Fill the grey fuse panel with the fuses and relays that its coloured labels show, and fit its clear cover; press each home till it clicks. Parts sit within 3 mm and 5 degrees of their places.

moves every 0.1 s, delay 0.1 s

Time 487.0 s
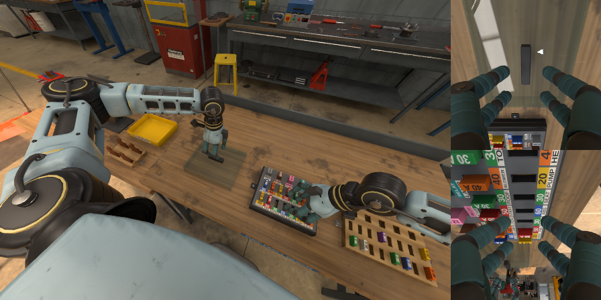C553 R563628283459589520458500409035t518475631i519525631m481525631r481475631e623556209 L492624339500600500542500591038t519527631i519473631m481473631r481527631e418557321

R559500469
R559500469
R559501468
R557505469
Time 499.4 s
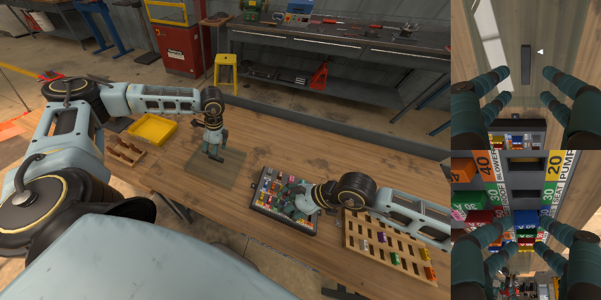C553 R550635291459589519458500409033t518475632i519525632m481520630r481480630e620562225 L492624339500600500542500591038t519527631i519473631m481473631r481527631e418557321

R505479496m500504500r500496500
R521478488
R539483479t500501500i500500499m500503501r500497501
R553491472
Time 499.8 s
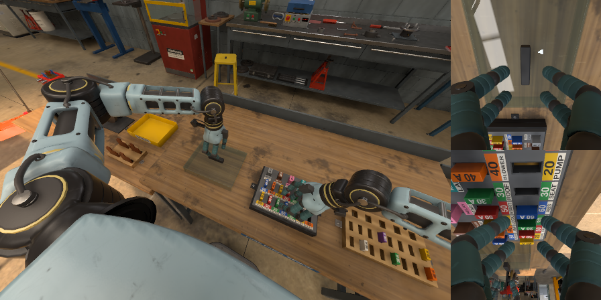C553 R557629287459589519458500409036t518474631i519526631m481523631r481477631e622560216 L492624339500600500542500591038t519527631i519473631m481473631r481527631e418557321

R559496469
R560499468m500501500r500499500
R560500468
R560500469
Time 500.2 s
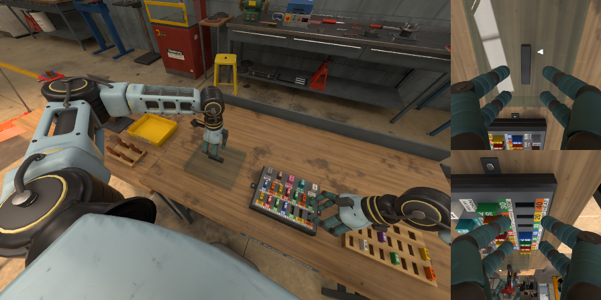C553 R577628277459589520458500409034t518475631i519525631m481525631r481475631e622559196 L492624339500600500542500591038t519527631i519473631m481473631r481527631e418557321

R560500469
R560500469
R560500468
R560500468
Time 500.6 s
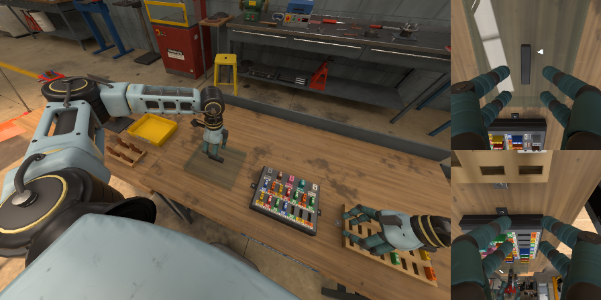C553 R598628267459589520458500409034t518475631i519525631m481525631r481475631e619559182 L492624339500600500542500591038t519527631i519473631m481473631r481527631e418557321

R560501469
R558504470
R553508472
R539514479
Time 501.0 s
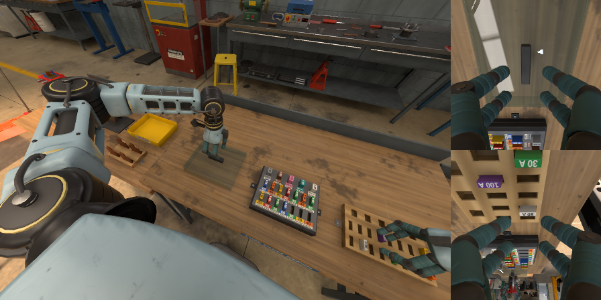C553 R619629256458589519458500409034t518475631i519525631m481525631r481475631e617559176 L492624339500600500542500591038t519527631i519473631m481473631r481527631e418557321

R523517487
R509514494
R502507498
hold
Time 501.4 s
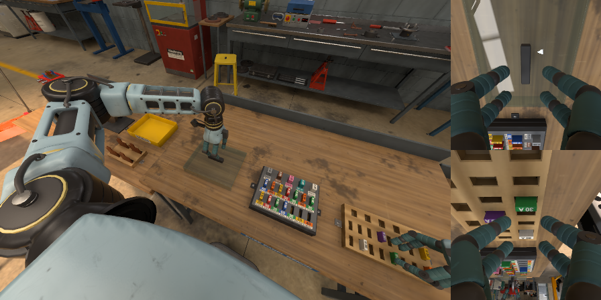C553 R625634253458589519458500409034t518475631i519525631m481525631r481475631e617559177 L492624339500600500542500591038t519527631i519473631m481473631r481527631e418557321

hold
R499505500
R498512500
R498516500
R498515500t500505500i500496501m500495500r500505500
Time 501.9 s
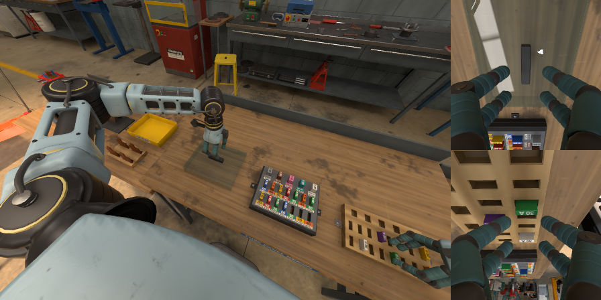C553 R625636253459589519458500409034t518475631i519525631m481525631r481475631e618559178 L492624339500600500542500591038t519527631i519473631m481473631r481527631e418557321

R499510499
R499505499i500496500
Rt500503499i500496499m500496499r500504499
R499498499t500507498i500490497m500491497r500510497
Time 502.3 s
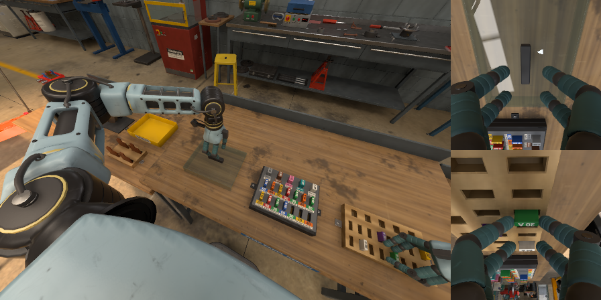C553 R624640253459589519458500409027t518479631i519522631m481520631r481480631e618560179 L492624339500600500542500591038t519527631i519473631m481473631r481527631e418557321

R499488499t500509497i500487496m500488496r500512496
R498476500t500507497i500489496m500492497r500508497
R492461504t500506498i500491497m500497499r500502499
R482454509t500504499i500493498m500503501r500497501
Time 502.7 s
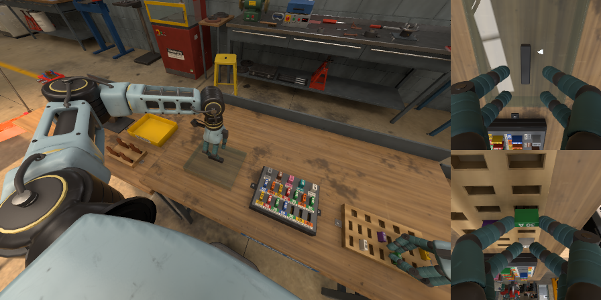C553 R624635253459589519458500409024t518481630i519521631m481511628r481490628e617559177 L492624339500600500542500591038t519527631i519473631m481473631r481527631e418557321

R465463516t500503500i500495499m500505502r500495502
R451478523m500505502r500495502
R442491528t500502500i500496500m500504502r500496502
R439497530i500497499m500503501r500497501
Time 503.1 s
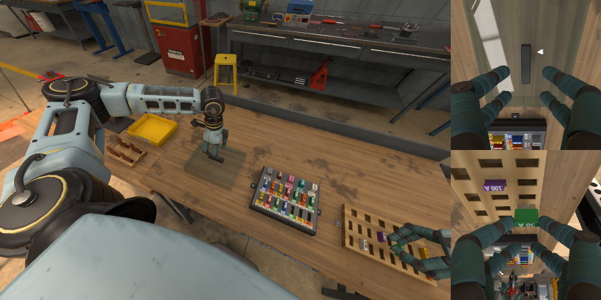C553 R612623260460589519458500409025t518480631i519522631m481515629r481485629e617558177 L492624339500600500542500591038t519527631i519473631m481473631r481527631e418557322

R438499530
R437500530i500497499m500502500r500498500
R437500530t500502500
R437500530i500498500e511495546
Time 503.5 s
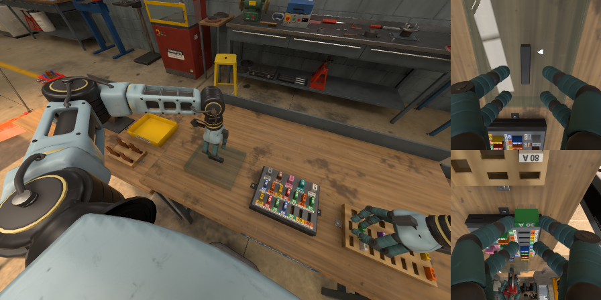C553 R591623271459590519458500409026t518480631i519522631m481517630r481483630e621560187 L492624339500600500542500591038t519527631i519473631m481473631r481527631e418557321

R437499530m500501501e509492551
R439500530r500499501e505492557
R441504528t500501499
R445507526
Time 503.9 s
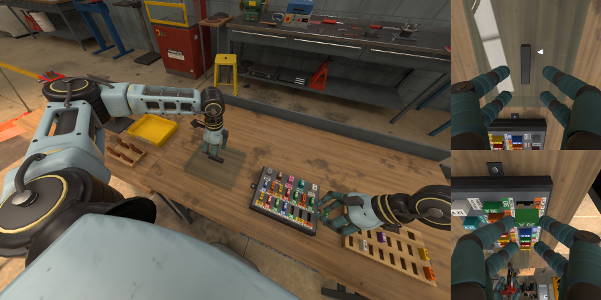C553 R570624281459589518458500409026t518480632i519523631m481519631r481482631e623558206 L492624339500600500542500591038t519527631i519473631m481473631r481527631e418557321

R460513518
R477517510
R491514503
hold
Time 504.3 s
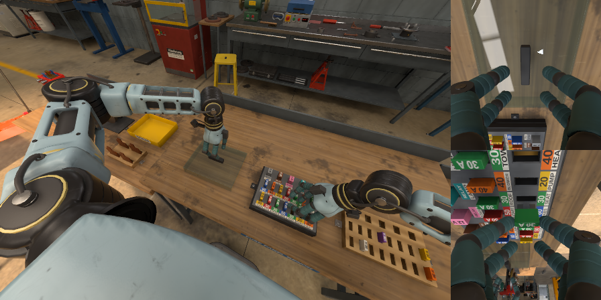C553 R557628287459589518458500409027t518480631i519523631m481519631r481481631e622560217 L492624339500600500542500591038t519527631i519473631m481473631r481527631e418557321

hold
hold
R499500499
R499501499
R499506499
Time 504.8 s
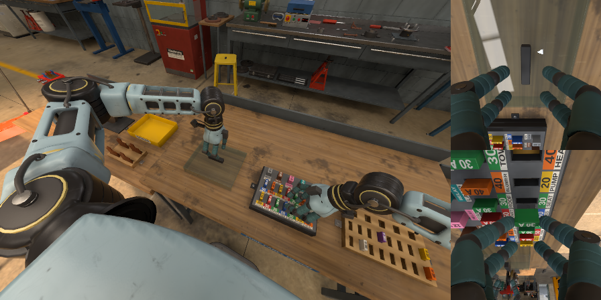C553 R556630288459589519458500409027t518480631i519523631m481519631r481481631e622560217 L492624339500600500542500591038t519527631i519473631m481473631r481527631e418557321

R500511499
R500513499
R500513499t500501500
R499511500i500499500
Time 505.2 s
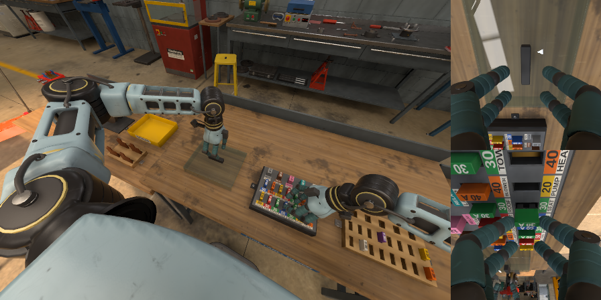C553 R556633288459589519458500409027t518480631i519523631m481519631r481481631e622562218 L492624339500600500542500591038t519527631i519473631m481473631r481527631e418557321

R499507500t500499500i500501500m500501500r500499500
R500504499t500497500i500504500m500504500r500496500
R500499499t500495500i500505500m500505500r500495500
R501489498i500503500m500505500r500495500
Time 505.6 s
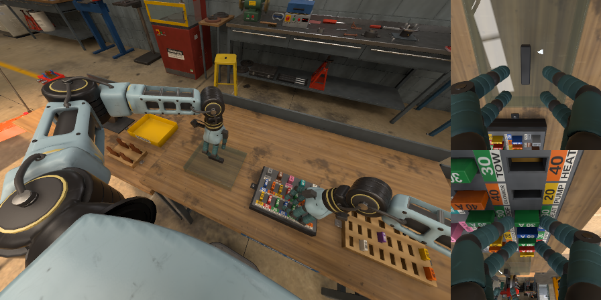C553 R557636288459589519458500409032t518477631i519526632m481521631r481478631e622563218 L492624339500600500542500591038t519527631i519473631m481473631r481527631e418557321

R505478497t500498500i500500499
R523477491m500502500
R543483484
R558491478i500499500
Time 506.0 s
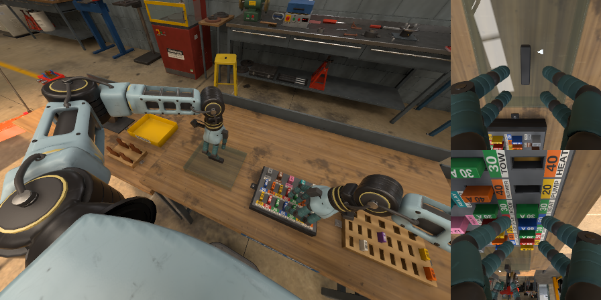C553 R564629285459589519458500409035t518475631i519526631m481525631r481475631e623560210 L492624339500600500542500591038t519527631i519473631m481473631r481527631e418557321

R564496476
R565499476
R565500477
R565500477
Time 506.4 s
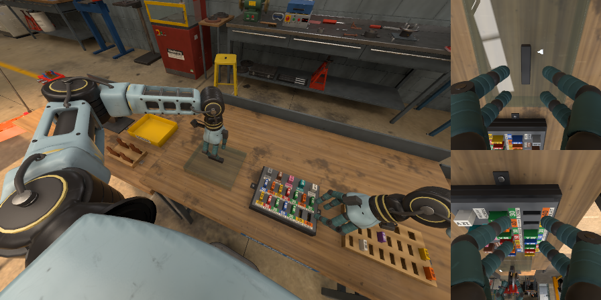C553 R583628279459589519458500409034t518475631i519525631m481525631r481475631e622560194 L492624339500600500542500591038t519527631i519473631m481473631r481527631e418557321

R565500477
R565500476
R565500476
R565500476
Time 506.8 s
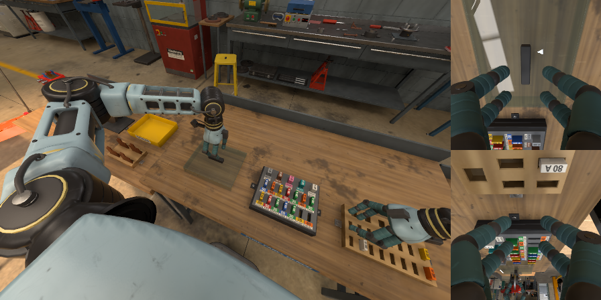C553 R606628271458589519458500409034t518475631i519525631m481525631r481475631e620559186 L492624339500600500542500591038t519527631i519473631m481473631r481527631e418557321

R565500477
R565500477
R565501477
R563504477e504499514
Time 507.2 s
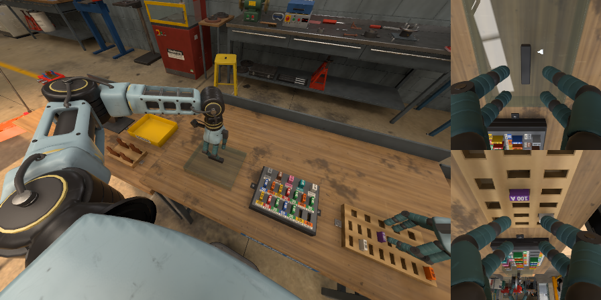C553 R629628263458589519458500409034t518475631i519525631m481525631r481475631e620560185 L492624339500600500542500591038t519527631i519473631m481473631r481527631e418557321

R558508479e505499518
R542513485
R525517491
R511513495
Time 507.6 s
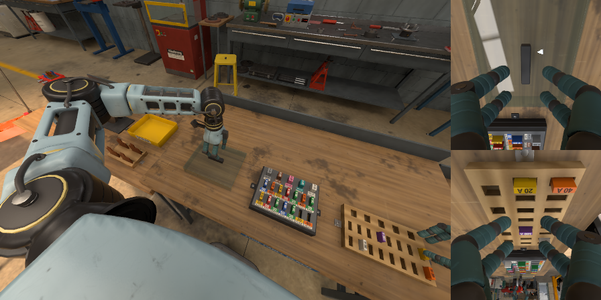C553 R647631256458589519458500409034t518475631i519525631m481525631r481475631e622560191 L492624339500600500542500591038t519527631i519473631m481473631r481527631e418557321

hold
hold
hold
hold
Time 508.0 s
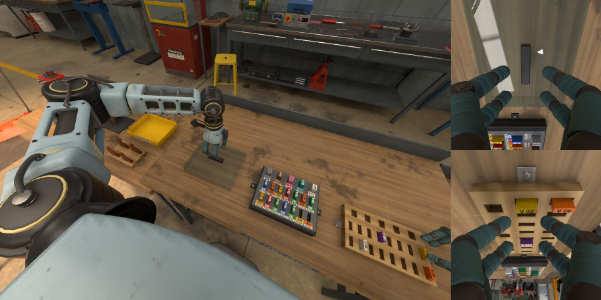C553 R649634256459589519458500409034t518475631i519525631m481525631r481475631e622560192 L492624339500600500542500591038t519527631i519473631m481473631r481527631e418557321

R498506500
R497512501
R497516500
R498515500t500505500i500495500m500495500r500505500
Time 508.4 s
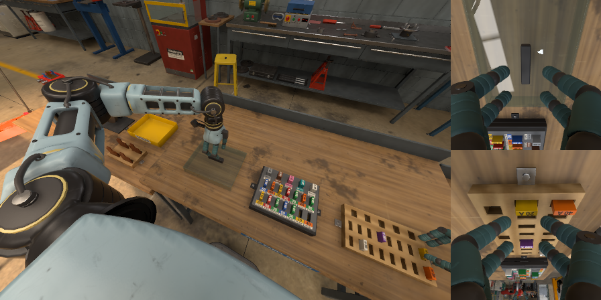C553 R649637256459589519458500409034t518475631i519525631m481525631r481475631e622561193 L492624339500600500542500591038t519527631i519473631m481473631r481527631e418557321

R498510499
R499505499t500501500i500499500m500499500r500501500
Rt500506498i500490497m500489497r500511497
R499498499t500511496i500484494m500484494r500516494
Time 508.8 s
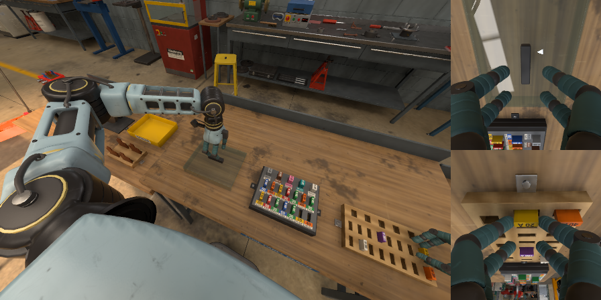C553 R649640256459589519458500409028t518478631i519522631m481521631r481479631e622562194 L492624339500600500542500591038t519527631i519473631m481473631r481527631e418557321

R499487500t500512495i500482493m500482493r500518493
R497474500t500510497i500484495m500490496r500510496
R490460502t500507498i500487496m500499500r500501500
R479454506t500505499i500490497m500504502r500496502
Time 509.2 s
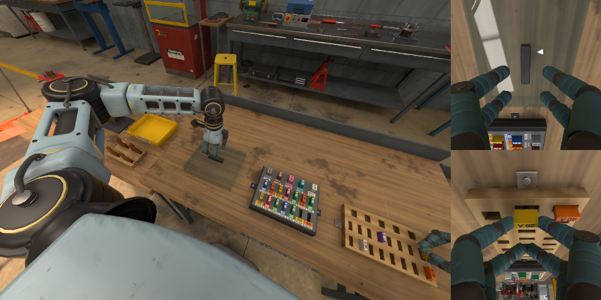C553 R648635256459589519458500409024t518480630i519520630m481507626r481493626e621560191 L492624339500600500542500591038t519527631i519473631m481473631r481527631e418557321

R462463512t500504499i500493498m500506502r500494502
R447479517t500503500i500495499m500507503r500493503
R437492520t500502499i500497499m500507502r500493502
R433497521i500496499m500504501r500496501
